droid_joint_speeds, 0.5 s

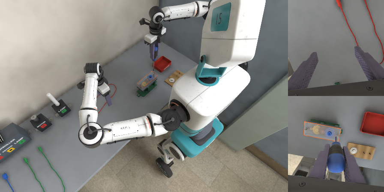R joints 123 12 -100 83 -57 92 59, 432 -15 291, -1 1 -100, 17 -99 -1, 29. L joints 115 69 -105 105 -80 96 -51, 426 367 186, 0 0 -100, 100 6 0, 87. Torso joints 385. Base. Camera -112 483 1006, 42 -32 -85, -62 -78 -2

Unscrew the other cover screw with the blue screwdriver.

[0.05, 0.01, -0.07, 0.01, 0.05, -0.03, 0.19, 1.00, 0.00, 0.00, 0.00, 0.00, 0.00, 0.00, 0.00, 0.32, -0.001, 0.000, 0.000, 0.000]
